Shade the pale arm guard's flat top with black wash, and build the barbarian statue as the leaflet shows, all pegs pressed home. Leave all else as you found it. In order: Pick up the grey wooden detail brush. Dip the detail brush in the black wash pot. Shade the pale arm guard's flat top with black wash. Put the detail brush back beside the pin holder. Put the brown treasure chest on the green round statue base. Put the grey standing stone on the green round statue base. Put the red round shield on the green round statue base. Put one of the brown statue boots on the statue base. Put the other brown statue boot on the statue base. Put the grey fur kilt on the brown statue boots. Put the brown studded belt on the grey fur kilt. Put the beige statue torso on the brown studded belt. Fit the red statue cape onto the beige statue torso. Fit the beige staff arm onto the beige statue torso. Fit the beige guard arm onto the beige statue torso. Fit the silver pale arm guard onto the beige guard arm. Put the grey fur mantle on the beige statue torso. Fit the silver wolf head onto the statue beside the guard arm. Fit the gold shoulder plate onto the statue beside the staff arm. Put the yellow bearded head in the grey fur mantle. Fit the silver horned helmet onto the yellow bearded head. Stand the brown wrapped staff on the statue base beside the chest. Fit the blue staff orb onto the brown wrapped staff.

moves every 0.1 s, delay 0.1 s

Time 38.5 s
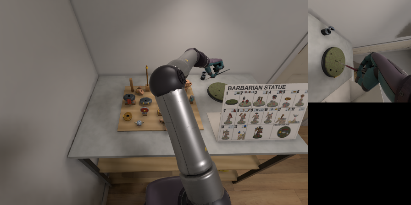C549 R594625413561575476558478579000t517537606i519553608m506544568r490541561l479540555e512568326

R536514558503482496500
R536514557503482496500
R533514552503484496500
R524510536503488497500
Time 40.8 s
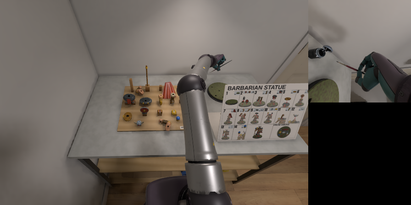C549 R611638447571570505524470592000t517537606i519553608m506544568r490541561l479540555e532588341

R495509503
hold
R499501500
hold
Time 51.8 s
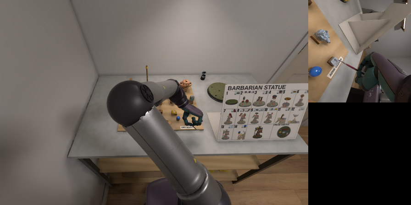C549 R548651341502585448600497500000t518537606i519553608m506544568r490541561l479540555e487558298

R501500502
R501499497
R501499492
R501499489
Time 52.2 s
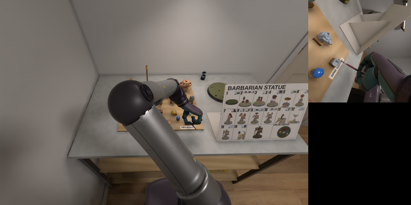C549 R548651341502585448600497500000t518537606i519553608m506544568r490541561l479540555e487558298

R501500489
R501500490
R501499493
R501498496
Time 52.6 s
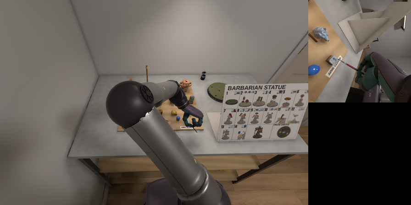C549 R548651338502585448600497500000t518537606i520553608m506544568r490541561l479540555e487557296

R501496498
R501494499
R501490499
R501485499
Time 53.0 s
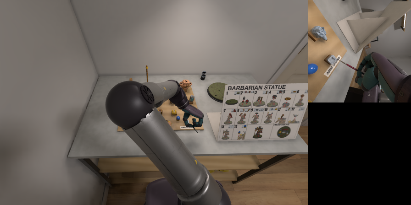C549 R548650337502585448600497500000t518537606i520553608m506544568r490541561l479540555e488556295

R501480499
R501474500500499500500
R501465500499495499500
R501455502498491498500
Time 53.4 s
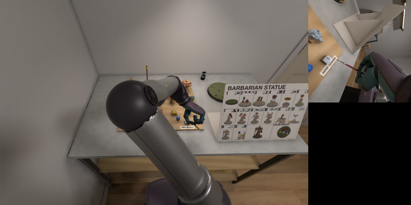C549 R548641338504585448600497502000t518537606i520553608m506544568r490541561l479540555e490552290

R504445508498487497500
R509440516498484496500
R516443527498483496500
R523451538498483495500
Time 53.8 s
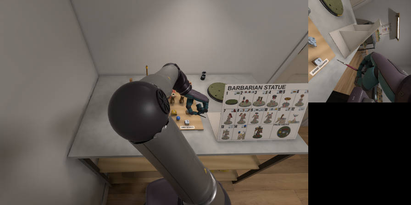C548 R554617350517584448598493521000t518537606i520553608m506544568r490541561l479540555e497542288

R529467548499483495500
R533481555499482495500
R535495558499482495500
R536504559499482495500
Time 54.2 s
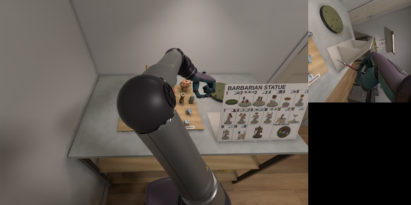C549 R561614360530582451592489538000t518537606i520553608m506544568r490541561l479540555e496548291

R536511559500482495500
R536514559501482496500
R536514559501482496500
R536515559501482495500
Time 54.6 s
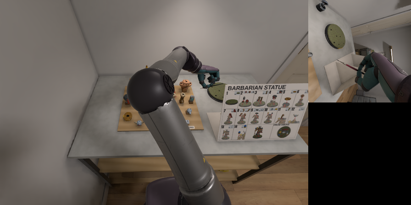C549 R574618380544579457582485555000t518537606i520553608m506544568r490541561l479540555e499555305

R536515559501482495500
R536515559502482495500
R537514559502482496500
R537515558502482496500
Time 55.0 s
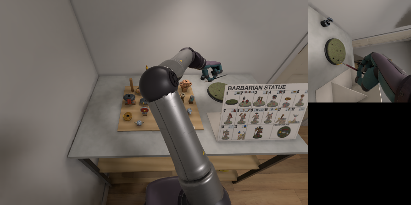C549 R587623403557576469566480572000t518537606i520553608m506544568r490541561l479540555e504562317

R537515558502482496500
R536515558503482496500
R536515558503482496500
R537515558503482496500
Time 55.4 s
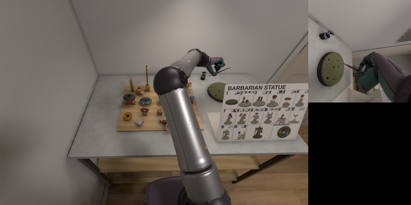C549 R598627420564574481552476582000t518537606i520553608m506544568r490541561l479540555e514571329

R536515557503482496500
R534514553503483496500
R524510536503488498500
R513505519502493499500
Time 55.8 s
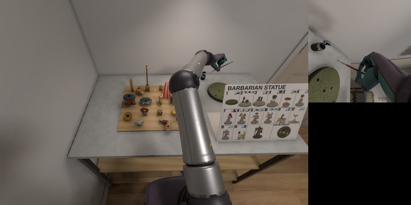C549 R610631439570571495534472590000t518537606i520553608m506544568r490541561l479540555e527580337

hold
hold
hold
hold
R501500499501500500500
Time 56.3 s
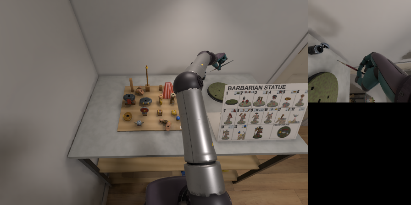C549 R610631440570571497533472590000t518537606i520553608m506544568r490541561l479540555e529581337

R502500500501499500500
R506503508501497499500
R510506516501494499500
R508514518501493499500
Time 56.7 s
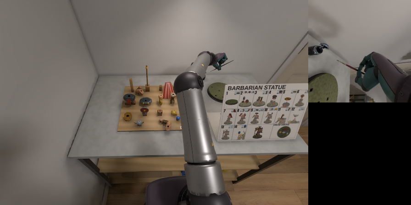C549 R612632443571571500530471591000t518537606i520553608m506544568r490541561l479540555e531583339

R501520515502493499500
R495522511502495499500
R492520508501497499500
R493514505
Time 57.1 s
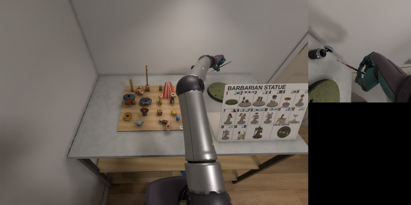C549 R611640448572570505524469592000t518537606i520553608m506544568r490541561l479540555e532589341

R495509503
hold
hold
hold
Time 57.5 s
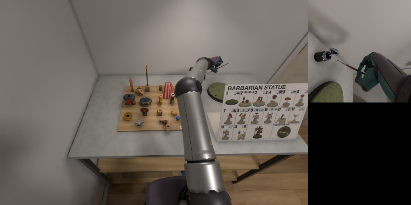C549 R610641449572570505523469592000t518537606i520553608m506544568r490541561l479540555e531591341

hold
R499502500499500499500
R497504501498499498500
R495508502497499498500
R493510503497499497500
R493512504
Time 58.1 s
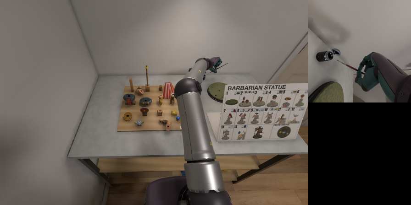C549 R609643449573568504522471593000t518537606i520553608m506544568r490541561l479540555e531593342

R492513505
R492514505
R492513505
R493513505
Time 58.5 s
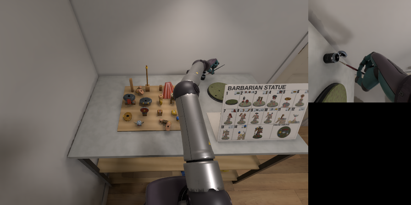C549 R606648451574567504521472594000t518537606i520553608m506544568r490541561l479540555e530597343

R494511504
R495508503
R497505501
R498502500
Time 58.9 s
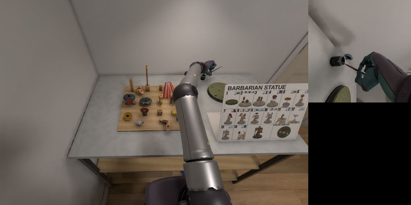C549 R604652453574567503521472593000t518537606i520553608m506544568r490541561l479540555e531601344

R500500499
R503495497
R506489495
R510482491
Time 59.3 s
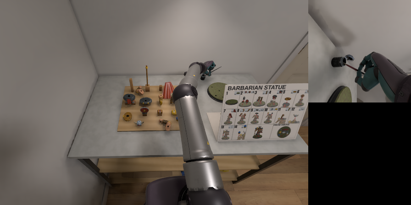C549 R605651453574567504521472593000t518537606i520553608m506544568r490541561l479540555e530600344

R512476489
R513473488499502501500
R511471488499503501500
R504475483499506502500
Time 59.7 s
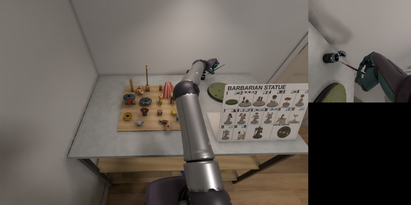C549 R608643449574568502523472593000t518537606i520553608m506544568r490541561l479540555e531593342

R495479476499507502500
R484482465498510502500
R476483455498513503500
R471484447498515503500
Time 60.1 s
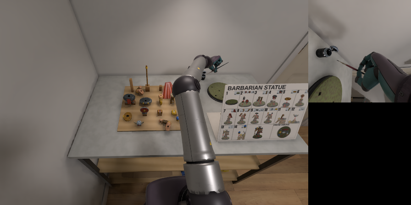C549 R606637441572569495531474592000t518537606i520553608m506544568r490541561l479540555e524584338

R468483442498516504500i500498499
R467483439498517504500
R466483438498518505500
R467483438498518505500
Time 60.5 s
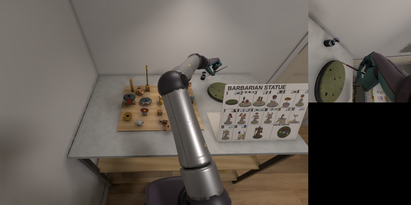C549 R595632422567572482548477585000t518537606i519553608m506544568r490541561l479540555e510573328

R467483438498518505500
R467483438498517505500
R467483438498517505500
R467483438498517505500
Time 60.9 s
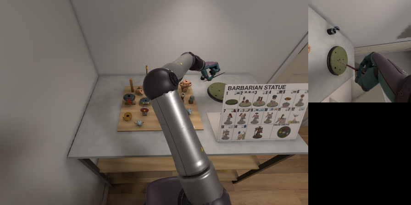C549 R583627401558575469565481574000t518537606i519553608m506544568r490541561l479540555e501563316

R467483438498518505500
R467483438499518505500
R468483438499518505500
R468483438499518505500
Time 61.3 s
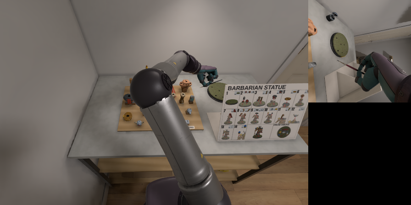C549 R570620378545578457580487558000t518537606i519553608m506544568r490541561l479540555e496555303

R468483438499518505500
R468483438500517505500
R468484438500517505500
R468491437500517504500
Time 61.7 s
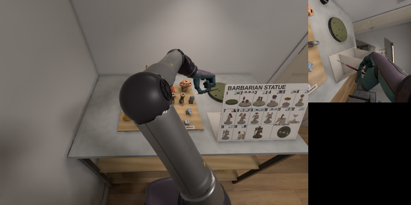C549 R560616360533581451589491544000t518537606i519553608m506544568r490541561l479540555e496547288

R469502440500518504500
R475523450500518504500
R483543463501518505500
R492559478501517505500
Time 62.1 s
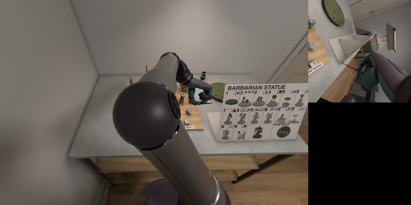C548 R552615347518582446597495525000t518537606i519553608m506544568r490541561l479540555e498540285

R498564490501516504500
R501559496501515504500
R502549499502512503500
R502536499502508502500
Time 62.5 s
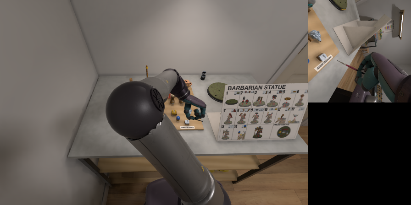C549 R548639338505583445600499507000t518537606i519553608m506544568r490541561l479540555e490552291

R502524499
R501515499
R501509499
R501505499
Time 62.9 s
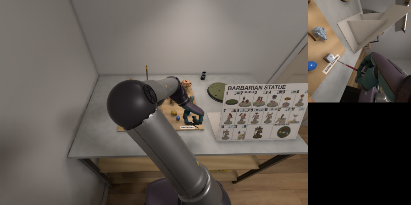C549 R548648338501584446600500502000t518537606i519553608m506544568r490541561l479540555e488555294

hold
hold
hold
R502500502
R503501504
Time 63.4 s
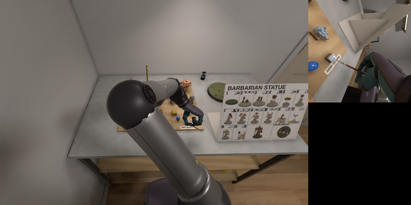C549 R548649338501584446600500502000t518537606i519553608m506544568r490541561l479540555e488555295

R503503505
R503505504
R502505502
R501504501
